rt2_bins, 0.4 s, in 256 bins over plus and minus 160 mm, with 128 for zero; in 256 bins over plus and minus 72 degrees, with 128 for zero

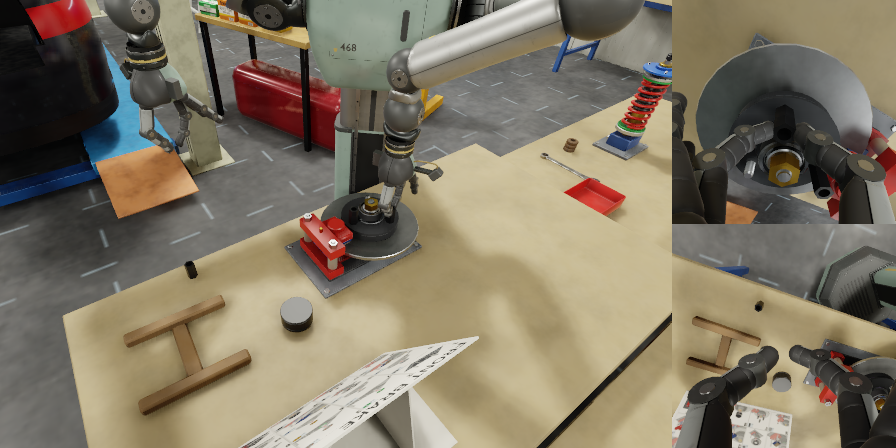R 413 -359 313, 0 0 -100, -91 41 0, 8, tips 0 -14 145, 23 102 129, 0 12 147, -23 102 130. L 322 74 133, 0 1 -100, 93 -37 0, 13, tips 0 16 144, 23 -86 142, 0 -14 146, -23 -87 141. Base. Camera 1030 42 707, -74 -10 -67, -14 99 1

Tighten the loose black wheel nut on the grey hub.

0 128 128 128 128 128 128 238 128 128 128 128 128 128 128 128 128 128 128 128 128 128 128 128 129 46 255 128 128 128 128 129 129 128 128 128 128 129 129 128 128 128
